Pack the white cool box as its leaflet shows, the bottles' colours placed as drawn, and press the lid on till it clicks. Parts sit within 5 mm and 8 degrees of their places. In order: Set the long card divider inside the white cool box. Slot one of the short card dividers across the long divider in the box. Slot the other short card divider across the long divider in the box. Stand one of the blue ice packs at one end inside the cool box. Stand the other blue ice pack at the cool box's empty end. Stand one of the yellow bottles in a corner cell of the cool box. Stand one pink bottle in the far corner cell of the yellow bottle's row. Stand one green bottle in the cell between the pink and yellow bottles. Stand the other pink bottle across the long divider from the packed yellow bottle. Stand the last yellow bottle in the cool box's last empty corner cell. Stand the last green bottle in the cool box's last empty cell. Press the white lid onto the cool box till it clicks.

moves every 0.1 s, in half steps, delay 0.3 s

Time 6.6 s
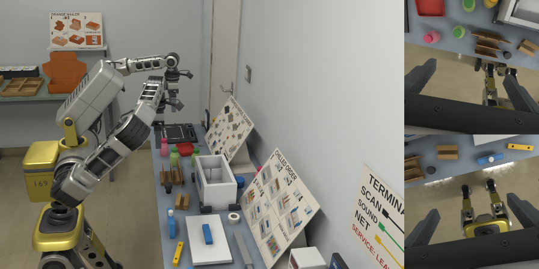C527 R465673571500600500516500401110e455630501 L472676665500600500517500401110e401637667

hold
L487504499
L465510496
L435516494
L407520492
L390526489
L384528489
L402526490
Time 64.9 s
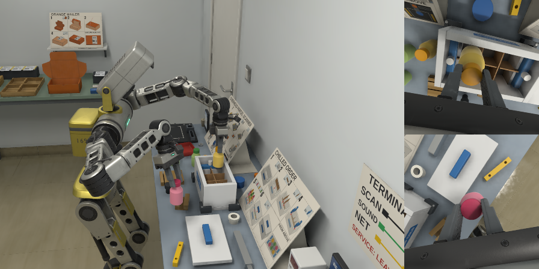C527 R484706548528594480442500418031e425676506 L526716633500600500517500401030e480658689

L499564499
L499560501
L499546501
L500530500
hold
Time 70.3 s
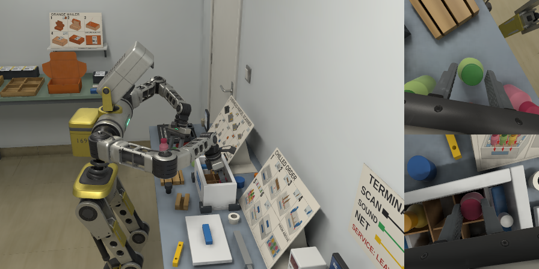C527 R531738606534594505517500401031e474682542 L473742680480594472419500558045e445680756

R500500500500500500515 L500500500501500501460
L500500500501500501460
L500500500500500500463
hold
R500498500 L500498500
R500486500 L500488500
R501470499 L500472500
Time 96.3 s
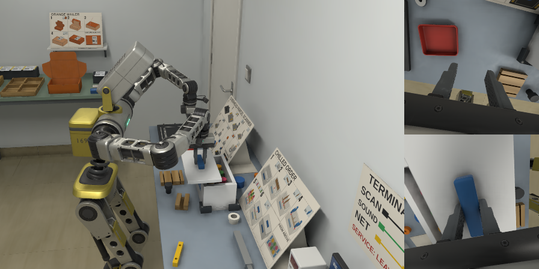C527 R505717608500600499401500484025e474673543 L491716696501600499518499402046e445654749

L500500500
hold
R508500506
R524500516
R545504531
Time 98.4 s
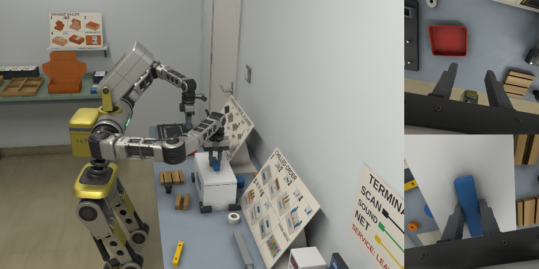C527 R522725618500600500401500483025e481677559 L489716700500600500518500402046e441658753

R500534500
R500532500
R500520500
R500508500
R500500500
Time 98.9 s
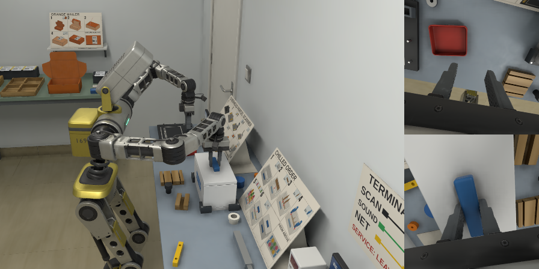C527 R522726618500600500401500483025e481677559 L489716700500600500518500402046e441657753

R500494500
hold
R500492500
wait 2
R500494500500500503521
hold
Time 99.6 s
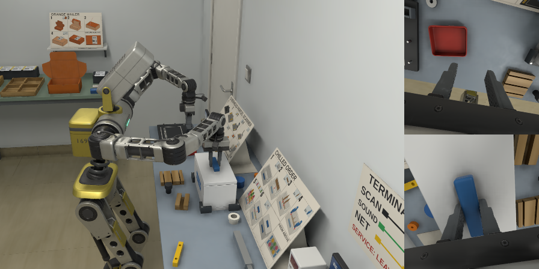C527 R522726618500600500401500483025e481677559 L490716700500600500518500402046e441658753

hold
hold
R500490500
R500466500
R490442496
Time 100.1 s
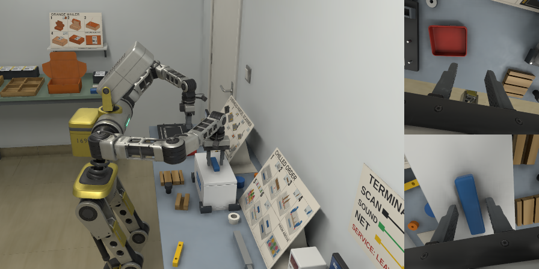C527 R522725618499600500401499483046e481676559 L489716700500600500518500402046e441657753

R473428487
R450432476
R424448466
R411462459e465468431
R412468458e459460434
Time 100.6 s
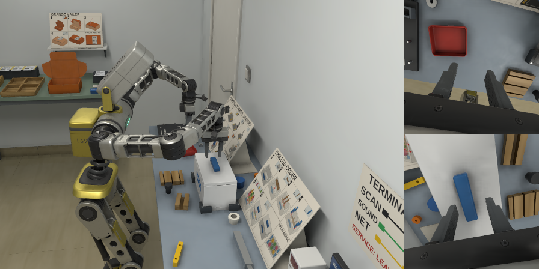C527 R518711617499600500401499483046e480671558 L489716700500600500518500402046e441658753

R425474465499500501500e465472448
R448482476
R470490487
R487496496
hold
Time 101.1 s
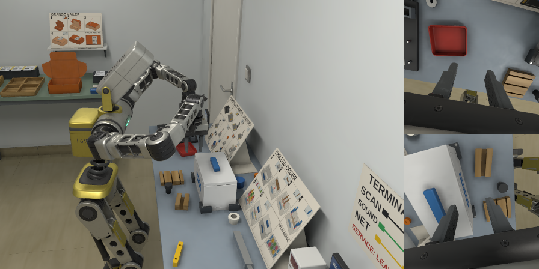C527 R497702607500600500402500483046e471663542 L489716700500600500518500402046e441658753

hold
hold
hold
hold
hold
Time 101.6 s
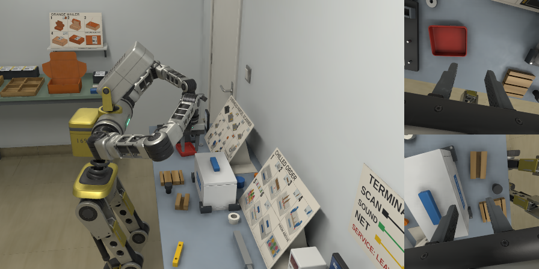C527 R494701606499600500401499483046e470662540 L489716700500600500518500402046e441658753

hold
hold
hold
hold
hold
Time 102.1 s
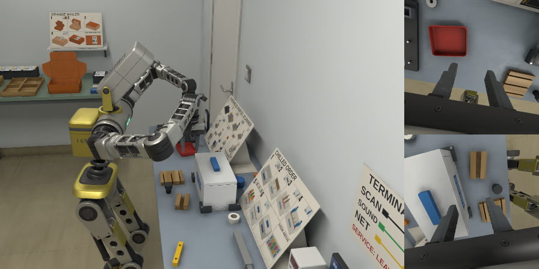C527 R494701606499600500401499483046e470662540 L489716700500600500518500402046e441658753

done
